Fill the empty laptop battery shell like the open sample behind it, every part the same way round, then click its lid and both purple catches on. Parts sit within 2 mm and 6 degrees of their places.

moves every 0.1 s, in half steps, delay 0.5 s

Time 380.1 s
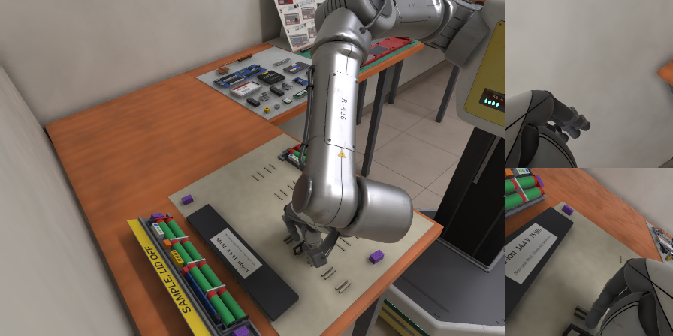C539 R514630341496600505447494585003t517537622i519565623m506547580r489543572e542541392 L587557265500600500579500561104t509510633i525388635m506387635r489387631e682553265

Rt500502499i500498499r500500499
Rt501506497i501496497m500501499r500500498
Rt501510496i501494495m501500496r500500497
Rt501511496i501493496r500500497
Rt501511496m500500497r500500497
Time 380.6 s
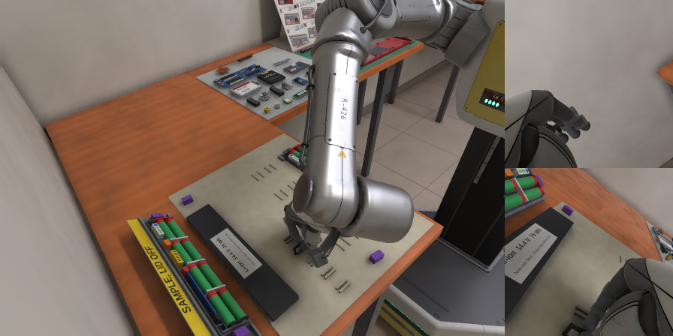C539 R515630341496600505447494585000t518543623i519559624m506546580r489543572e542541392 L587557265500600500579500561104t509510633i525388635m506387635r489387631e682553265

R500496506t501510496m500500497r500500497
R500490506t501510496m500500497r500500497e506496495
R500482506t501510496m500500497r500500497
R501474504t501510496m500500497r500501497
R510468508
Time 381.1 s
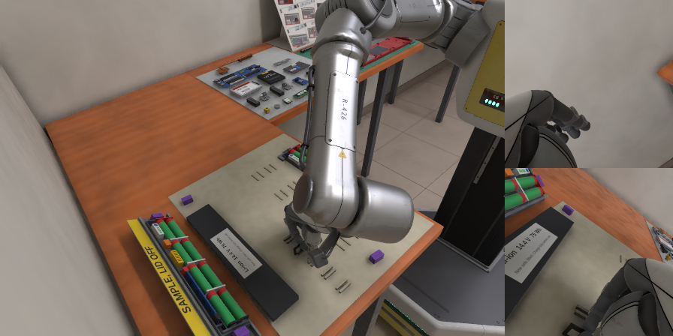C539 R515630341496600505447494585000t518543622i520558623m507547576r489543569e542541392 L587557265500600500579500561104t509510633i525388635m506387635r489387631e682553265

R522464512t500507497i501494497m500500497r500501497
R541464522t500507497m500500497
R562466530t500507497m500501497r500501498
R583472538t500507497
R594478544t500507497m500502499r500501499
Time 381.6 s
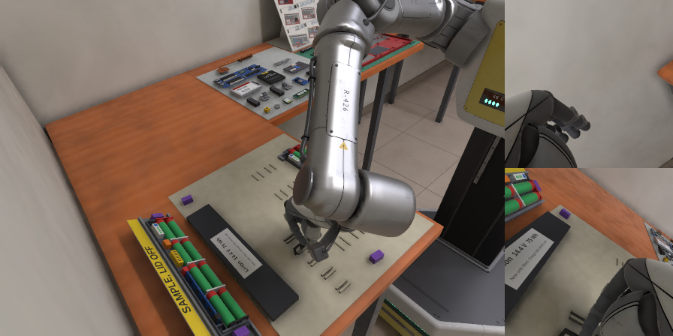C539 R515626341496600505447494585000t519546622i520557622m507547572r489544564e543539392 L587557265500600500579500561104t509510633i525388635m506387635r489387631e682553265

R600486547t500507497r500501499
R600492547t500502500i500498500m500501498r500501498e515470505
R598500546t500501500i500499500m500500501r500500501e517476498
R594506544i500500499m500499503r500499503e515486492
R579514537i500499499m500499505r500499504e511498488
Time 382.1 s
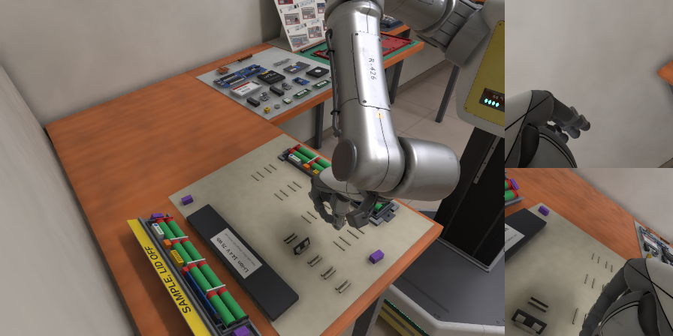C539 R527619347496600504447494585000t519546622i520557623m507548568r489545561e544528397 L587557265500600500579500561104t509510633i525388635m506387635r489387631e682553265

R561518529m500499504r500499503e508506485
R537520517e504512486
R519518509m500500502r500500501e501514489
Rr500500501e499512493
R501502504m500500501
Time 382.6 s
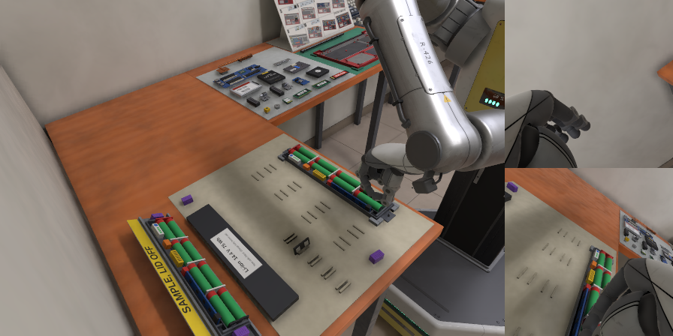C539 R554618359495600504447494584000t519545622i519558623m507548569r489545562e548520399 L587557265500600500579500561104t509510633i525388635m506387635r489387631e682553265

hold
Ri500497499
hold
R501486504t500503499
R498472504
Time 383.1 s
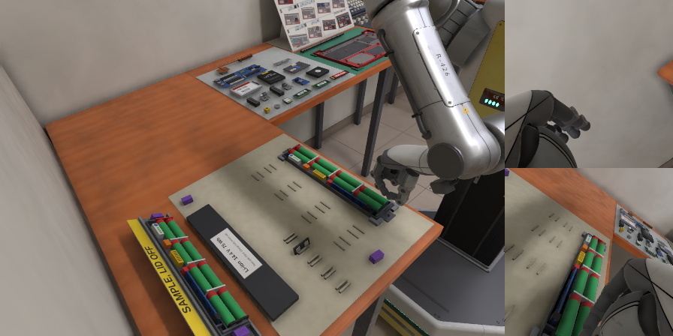C539 R561622362496600505447494585000t519545622i519558623m507548573r489545565e549521396 L587557265500600500579500561104t509510633i525388635m506387635r489387631e681553265

R489462499t500500499i500500499m499500502r500499502
R475462490t499495500i499504500r500499504
R449470479t499491500i499507500m500500502r500499506
R422482468499500499500i499506501m500500502
R404496460m500500502e483522502
R393506456497500500500m500500502e483532493
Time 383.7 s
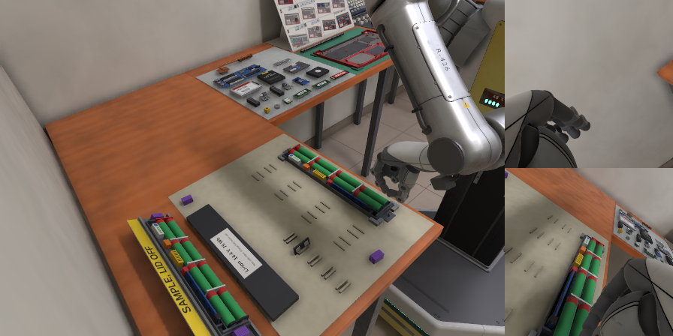C539 R561621362496600505447494585000t519545622i519558623m507547573r489545565e549519398 L587557265500600500579500561104t509510633i525388635m506387635r489387631e682553265

R390512453497500500500m500500502e484542485
R393516456497500500500m500500502e484548482
R407518463496500501500m500500502
R425516471m500500502
R449512479m500500502
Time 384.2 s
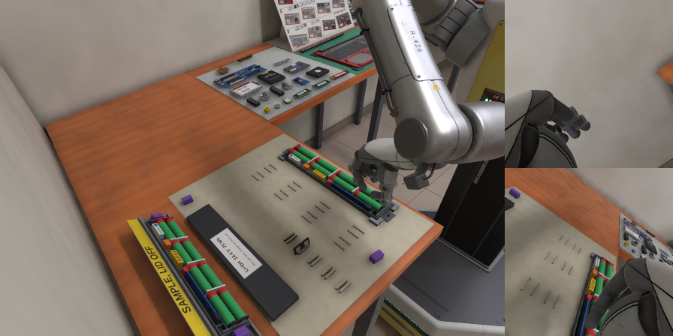C539 R546614355498600505447495585003t517537622i518565624m507547576r489544571e546520401 L587557265500600500579500561104t509510633i525388635m506387635r489387631e682553265

R467508487
R485504495
R494500500
hold
hold
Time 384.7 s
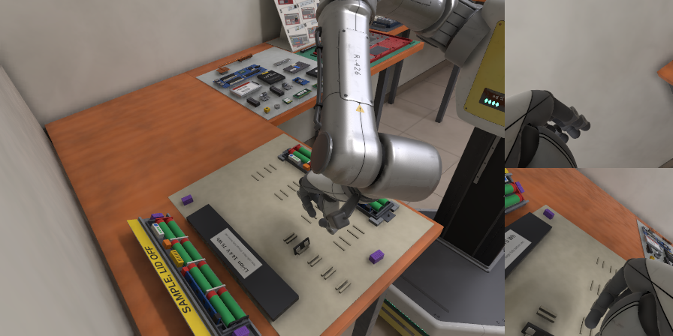C539 R521618344499600503448497585004t517536622i518565624m507547579r489544571e543530397 L587557265500600500579500561104t509510633i525388635m506387635r489387631e682553265

R499518501499500499500
R496536501
R494546500
R494540500499498501500
R497530500
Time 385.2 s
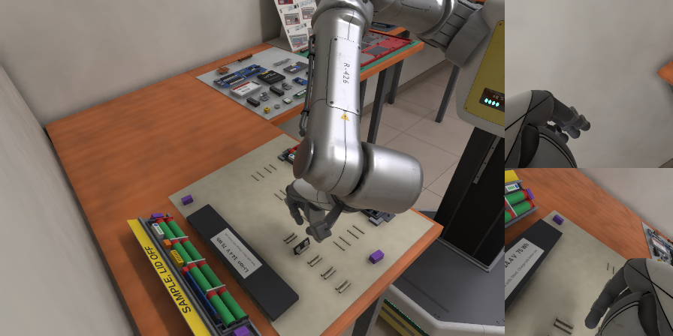C539 R516619342498600503447497585004t517536622i518565624m507547580r489544571e543533396 L587557265500600500579500561104t509510633i525388635m506387635r489387631e682553265

R499520501
R499512501
R500508503
hold
hold
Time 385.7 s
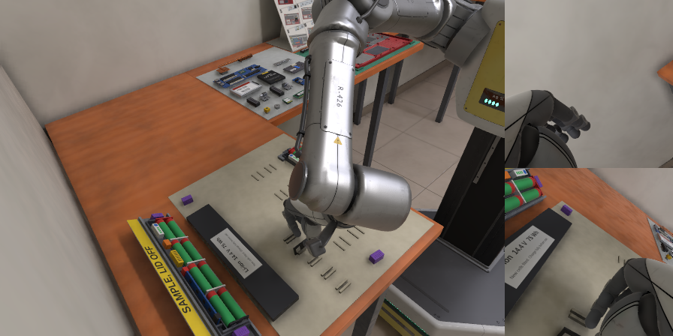C539 R515628341499600502447497585004t517536622i518565624m507547580r489544571e541538394 L587557265500600500579500561104t509510633i525388635m506387635r489387631e682553265

Rt500501500i500498500
Rt501504500i501495500
hold
Rt501504500i501494500
Rt501504501i501495500
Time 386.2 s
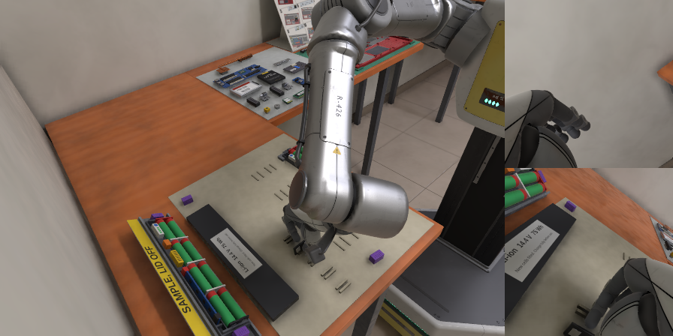C539 R515631341498600502447497584004t517536622i518565624m507547580r489544571e541541393 L587557265500600500579500561104t509510633i525388635m506387635r489387631e682553265

Rt500504500i500495499
Rt500501500i500498499
Rt500503498i500496498m500500499r500500499
Rt500506497i501493496m500500497r500500497
R500498503t501509496i502492495m500500496
Rt501509497r500500497
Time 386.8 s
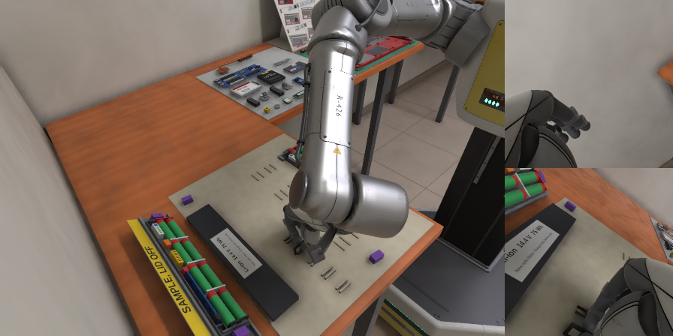C539 R515631341498600502447498585000t518541623i520558624m507547580r489544571e541541393 L587557265500600500579500561104t509510633i525388635m506387635r489387631e682553265

Rt501509497m500500497r500500497
Rt501509497i501493497m500500497r500500497
R498496504t501509497m500500497r500500497
R500492506t501509497m500500497r500501497
R500486506
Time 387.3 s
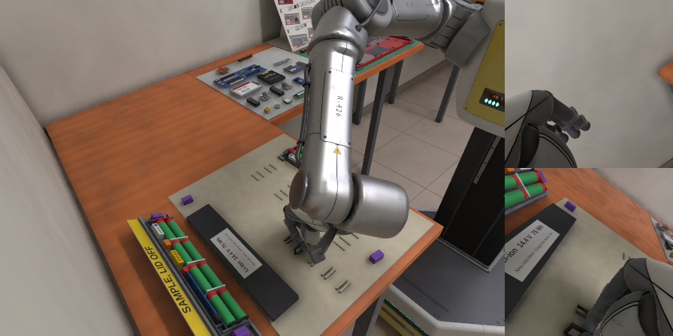C539 R515631341498600502447498585000t518542622i520556623m507547577r489544568e541541393 L587557265500600500579500561104t509510633i525388635m506387635r489387631e682553265

R501478504t501510496m500500497r500501497
R505470506
R515464508t501509496m500500497r500501498
R533462516
R554466527503502500500
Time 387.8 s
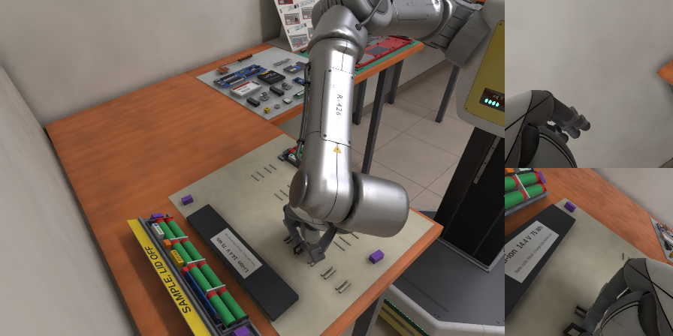C539 R515630341498600502447498585000t518542622i520556623m507547573r489544564e541540394 L587557265500600500579500561104t509510633i525388635m506387635r489387631e682553265

R572468535t501509496m500501499r500501499e512458511
R589476541503500500500e517456509
R597482545503500500500
R600488547503500500500
R600494547503500500500
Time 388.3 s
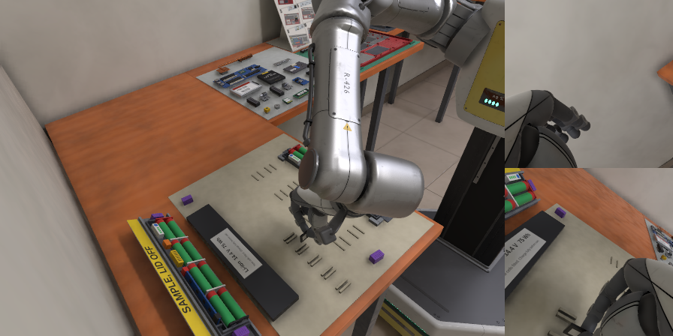C539 R519622343498600502447498585000t518542622i520556624m507547569r489546561e542535396 L587557265500600500579500561104t509510633i525388635m506387635r489387631e682553265

R597502547504502502500
R589510541e519492483
R572518532e517500480
R548520524
R528520516
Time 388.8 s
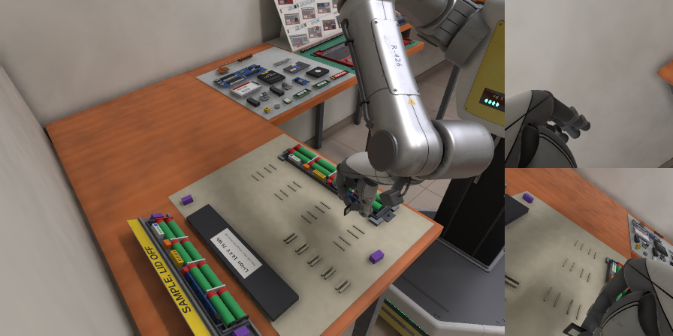C539 R542617353496600503447495585000t518542622i520556624m507548568r489546560e545523400 L587557265500600500579500561104t509510633i525388635m506387635r489387631e682553265

R511514509501500499500
R504506504
hold
hold
hold
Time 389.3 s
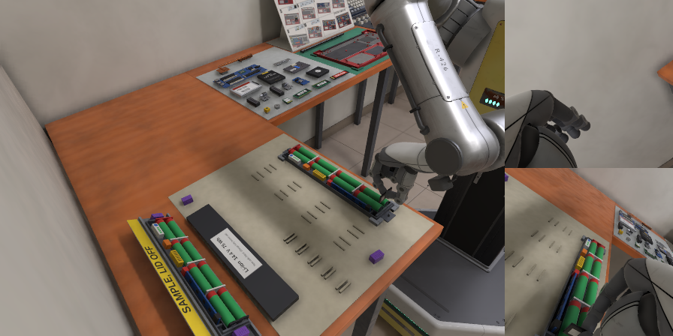C539 R560621362495600505448493585000t518542622i520556624m507548568r489547560e549520397 L587557265500600500579500561104t509510633i525388635m506387635r489387631e682553265

R500508500
R500516500499502501500
R500516500
R501512501
R500508503
R498506504
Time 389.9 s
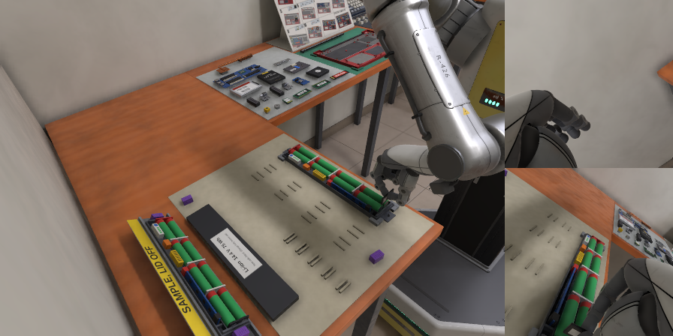C539 R561622362496600506447493585000t518542622i520556624m507548568r489547560e549521396 L587557265500600500579500561104t509510633i525388635m506387635r489387631e682553265

R498506504
R501508504
R503508503
R501506501
hold
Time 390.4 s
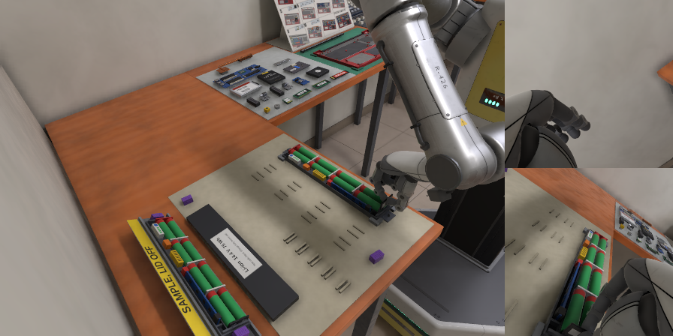C539 R561626362495600505448493585000t518542622i520556624m507548568r489547560e549524394 L587557265500600500579500561104t509510633i525388635m506387635r489387631e682553265

Rt501507498i500495498
Rt500502499i500498499
Rt500499500i500501500
hold
Ri500501500
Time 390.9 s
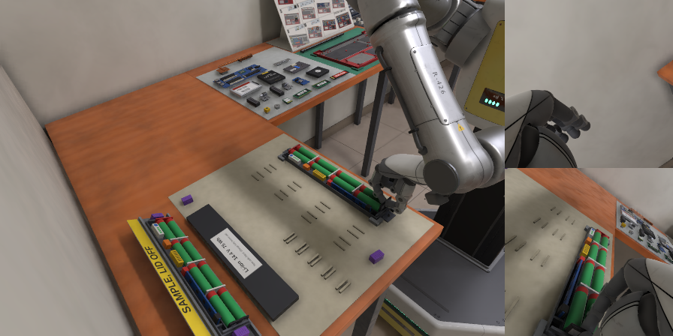C539 R561628362495600505448493585000t518542622i520556623m507548568r489547560e549525394 L587557265500600500579500561104t509510633i525388635m506387635r489387631e682553265

Rt500499500i500501500
Rt500497499i500504500
Rt499494499i499509500m500499503r500499503
Rt499495500i498510501m500499506r500499506
Rt500497501i498509501m500500506r500499506
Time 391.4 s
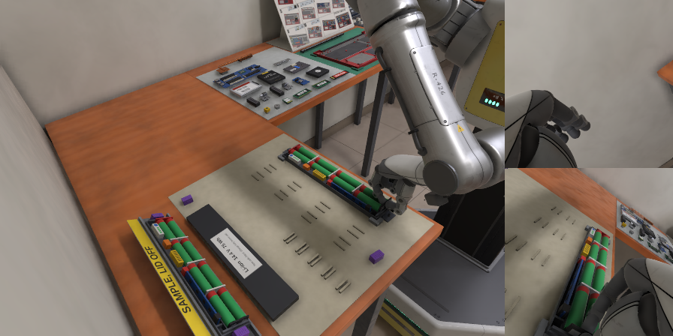C539 R561628362495600505448493585000t518541622i520557623m507548568r489547560e549525394 L587557265500600500579500561104t509510633i525388635m506387635r489387631e682553265

Rt500500501i498506501m500500507r500499506
Rm500500506r500499505
Rt500501500m500500502r500498504
Ri499502502m499500502
Rm499500502r500499501
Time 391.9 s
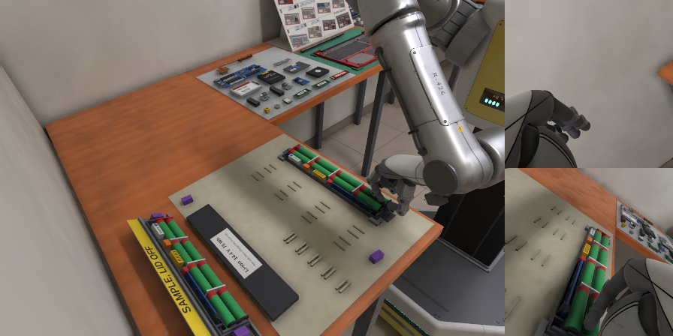C539 R561628362495600505448493585004t517536621i520564623m507547571r489546563e549525394 L587557265500600500579500561104t509510633i525388635m506387635r489387631e682553265

R501498504r500500501
R501488504i499501502
R498476504
R487464501500492500500i500498500
R472462496500482500500i500497499
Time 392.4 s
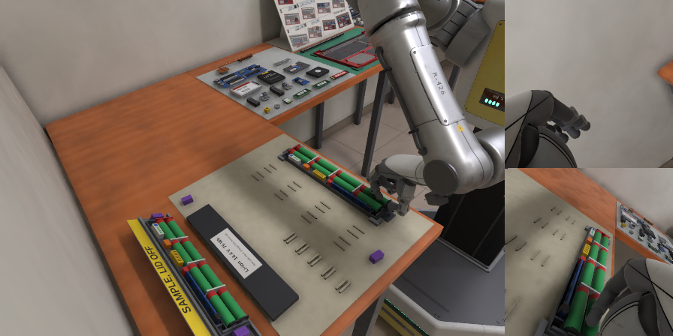C539 R561628362495600505448493585006t517536622i518567623m507547578r489543571e549525394 L587557265500600500579500561104t509510633i525388635m506387635r489387631e682553265

R445466490499468499500i501497499
R422472482499454499500e487478536
R405478478499442499500i500498499e482480543
R395482474499436499500e475486550
R389486473497432500500
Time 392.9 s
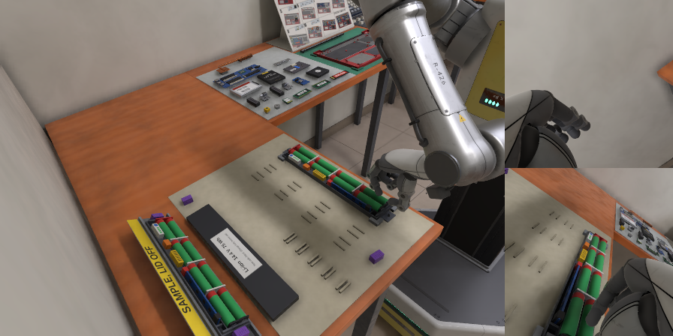C539 R560624362495600505447493584006t517536622i518569625m506547580r489543571e549522396 L587557265500600500579500561104t509510633i525388635m506387635r489387631e682553265

R388490475497432500500i500499500
R388494475499432499500
R389496473499432499500
R388498472499432499500
R388500472499432499500e459536559
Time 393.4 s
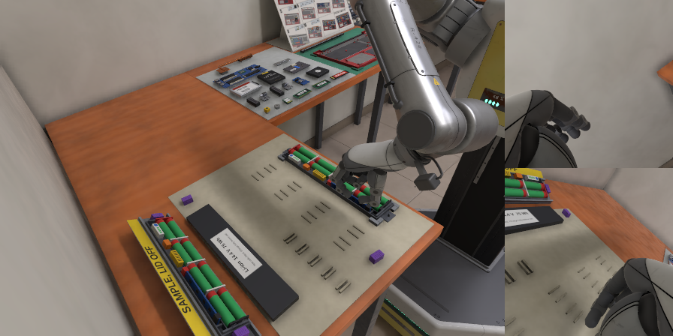C539 R540617356496600503417495555005t517536622i518566624m506547580r489543571e545517407 L587557265500600500579500561104t509510633i525388635m506387635r489387631e682553265

R388502472497432497500e458546555
R391504472496432498500e458558549
R405504478497442500500
R420504483497452500500
R444504489497466500500
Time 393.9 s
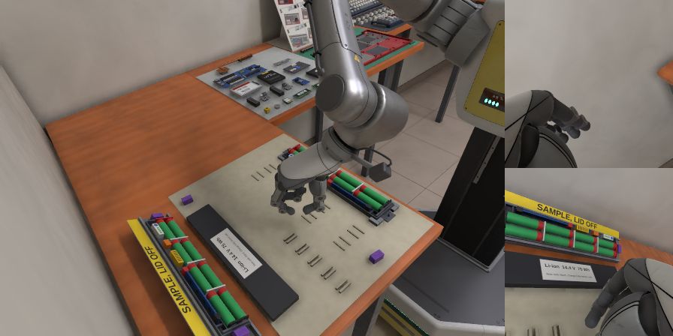C539 R511616348498600501400498497005t517536622i518566624m506547580r489543571e534520423 L587557265500600500579500561104t509510633i525388635m506387635r489387631e682553265

R464504493496478501500
R483500496
hold
R501498501499500501500
hold
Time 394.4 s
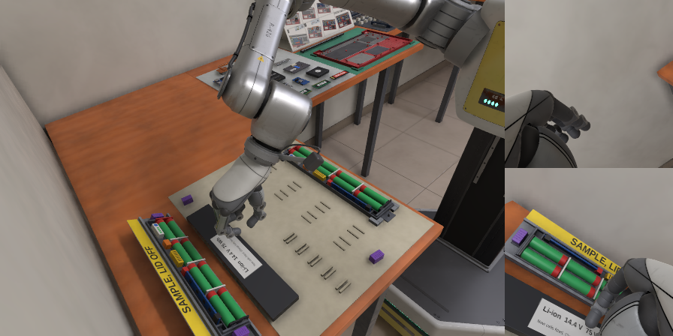C539 R487617342500600502414501450005t517536622i518566624m506547580r489543571e525533434 L587557266500600500579500561104t509510633i525388635m506387635r489387631e682553265

hold
Rt499497503i499505504
Rt497485510i498520511
Rt493467512i497536511
Rt493461507i499539505
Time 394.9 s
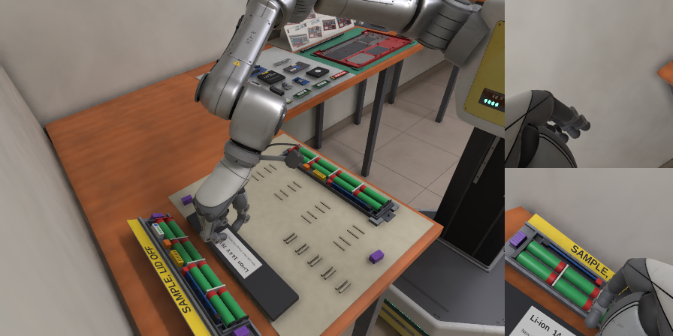C539 R480618340500600500421500438005t517536622i518566624m506547580r489543571e523538436 L587557266500600500579500561104t509510633i525388635m506387635r489387631e682553265

Rt495468501
Ri501512498
hold
hold
hold
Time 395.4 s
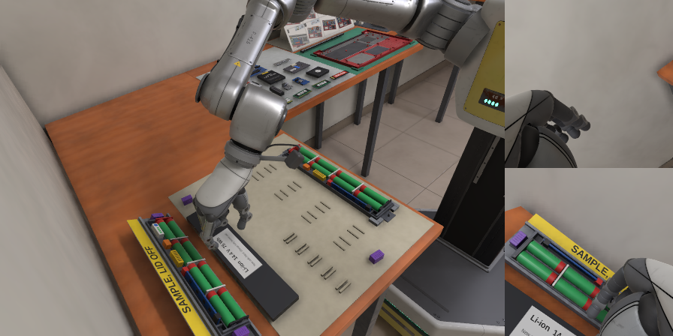C539 R480618340500600500421500438040t513515634i516594636m506547580r489543571e523538436 L587557266500600500579500561104t509510633i525388635m506387635r489387631e682553265

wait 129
R504516499t501502500i500496501
R507534496t501506500i500491501
R507544496t502509500i500488501
R504540496t502510500i500489500
R503530497t502510500i500495500
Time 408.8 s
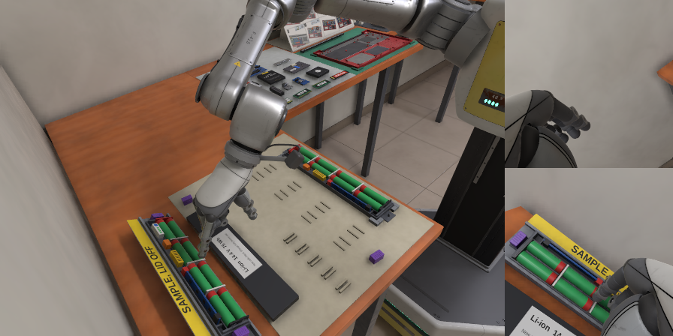C539 R480618340500600500421500438074t509490633i516612634m506547580r489543571e523538436 L587557266500600500579500561104t509510633i525388635m506387635r489387631e682553265

R504522499i500495500
R504512502t500503500
R503506503t500506501i500491501m500500499r500500499
Rt500502500i499498500m501500500r499500500
Rr499500500
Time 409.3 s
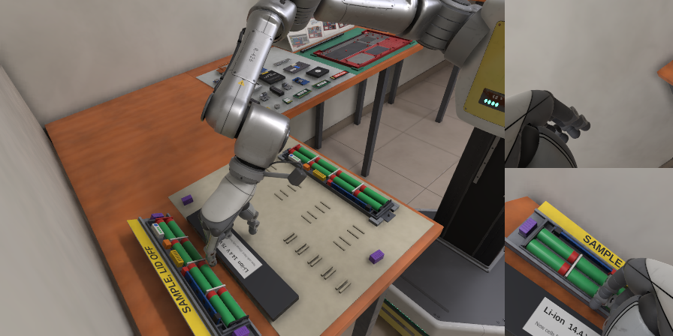C539 R481627339500600500421500438056t510501633i517599635m506547580r489543571e522541433 L587557265500600500579500561104t509510633i525388635m506387635r489387631e682553265

Rt500501500i500501500m500500501r500500501
Rt501504500i501496500r501500500
Rt501505500
Ri500496500
Rt501504501i500495500
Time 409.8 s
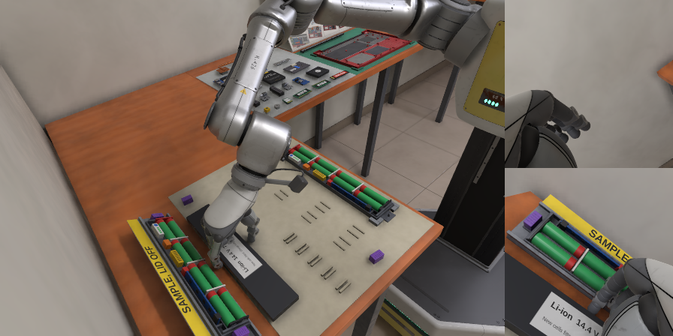C539 R482629338500600500421500438045t512508634i516592636m507547580r489543571e522543432 L587557266500600500579500561104t509510633i525388635m506387635r489387631e682553265

Rt501504501
Ri500495500
Rt500502500i500497500
Rt500508499i500490499m500500497r500500498
Rt500515498i501484498r500500497
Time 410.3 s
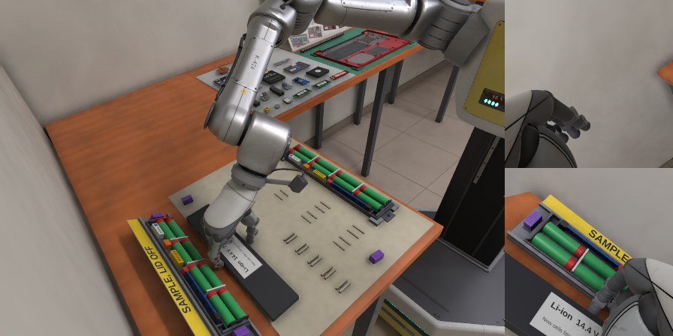C539 R482629338500600500421500438040t512512634i517589636m506547580r490543571e522543432 L587557266500600500579500561104t509510633i525388635m506387635r489387631e682553265

Rt501516498i502483498m500500496r500500497
Rt501518497i502482497m500500497r500500497
Rt501518497m500500497r500500497
Rt501517497m500500497r500500497
Rt501518498m500500497r500500497
Rt501518498m500500497r500501497
Rt501518498m500500497r500501497
Rt501518498m501500497r500501497
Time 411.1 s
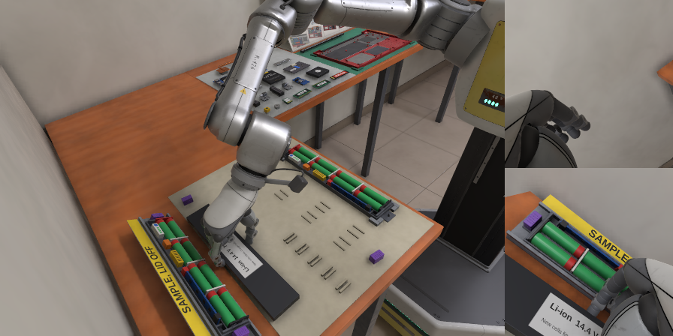C539 R482629338500600500421500438035t513515634i517585636m506547576r490543568e522543432 L587557266500600500579500561104t509510633i525388635m506387635r489387631e682553265

R501496501t501518498m501500497
Rt501518498m500501497r499501498
Rt501518498
Rt501518498m500501499r499502499
Rt501518498
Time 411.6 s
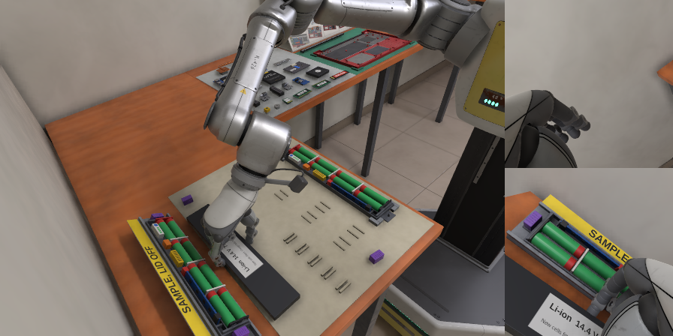C539 R482629338500600500421500438036t513514634i517585635m506547572r490544563e522543432 L587557266500600500579500561104t509510633i525388635m506387635r489387631e682553265

R503496503t501518498r500501500
R503492503t501518498
R501484504t501518498
R501478504t501518498
R507472507t501518498
R515468513t501518498
